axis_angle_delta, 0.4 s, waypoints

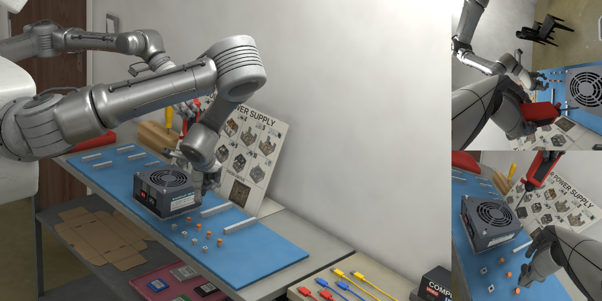R 568 -175 119, 0 1 -100, 88 48 0, 6, tips 17 35 122, 18 67 124, 7 47 81, -11 44 71. L 638 -9 300, 55 -35 -76, 56 83 2, 36, tips 14 -22 134, 25 -75 136, 6 -74 136, -11 -74 131. Base. Camera -435 -1270 922, 64 65 -41, 74 -67 9

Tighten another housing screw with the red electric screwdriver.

right position: -0.1 0.0 0.0; gripper: 0.6; thumb: 0.0 0.0 0.0; index: 0.0 0.0 0.0; middle: 0.0 0.0 0.0; ring: 0.0 0.0 -0.1
left position: -0.3 -5.5 -0.2; rotation: 0.07 -0.15 -0.99 2.9; gripper: 2.1; thumb: 0.0 -3.4 -1.0; index: -0.2 1.9 -0.6; middle: 0.0 1.0 -0.3; ring: 0.0 0.5 -0.1
base: 0.0 0.0 0.0
